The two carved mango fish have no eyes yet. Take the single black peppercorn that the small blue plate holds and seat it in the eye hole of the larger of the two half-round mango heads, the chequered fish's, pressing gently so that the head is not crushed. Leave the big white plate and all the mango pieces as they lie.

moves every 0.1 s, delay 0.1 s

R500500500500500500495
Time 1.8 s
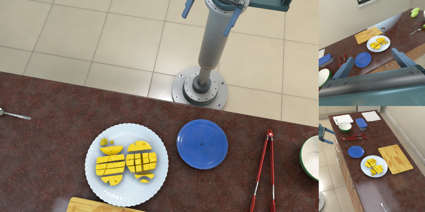C569 R531657367456545422413501550110

R501506494
R502515485501499500483
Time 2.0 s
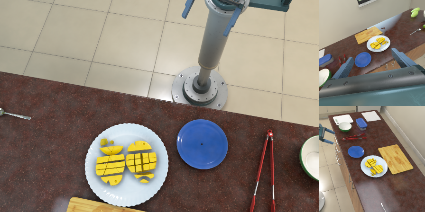C569 R531657366456545422413501550110

R504525476
R505533469502498499486
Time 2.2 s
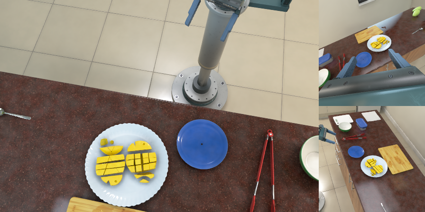C569 R532662361456546422413500549093

R506538464503498498500
R506537464503498498485
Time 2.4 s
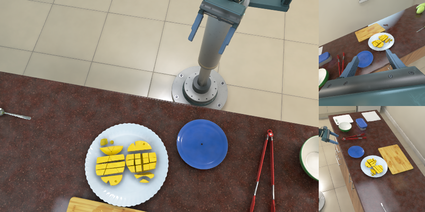C569 R533671353458548423412500548079

R506537464503497499500
R506538464503497499488
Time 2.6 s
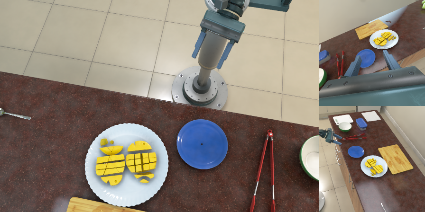C569 R534679345460550423411500546064

R507538464503497499500
R506537464503497498493
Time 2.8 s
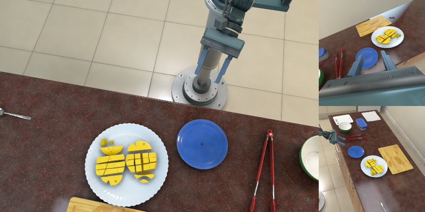C569 R536687338462552424410500544052

R505537465503497498500
R505538465503497499500
